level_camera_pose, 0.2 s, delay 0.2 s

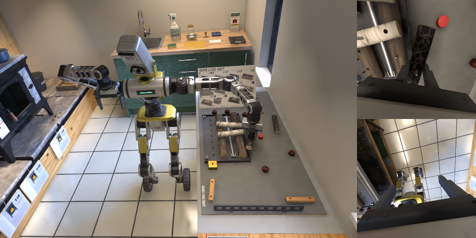R -434 697 1094, 0 100 0, -100 0 5, 110. L 336 936 1029, 0 100 0, 93 0 -37, 33. Base. Camera 1037, -5 60 80, 100 9 0
R392674524500600500400500505110 L584734507500600500593500463033 B500500500

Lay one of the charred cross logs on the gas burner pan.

L565730506500600501564500423023
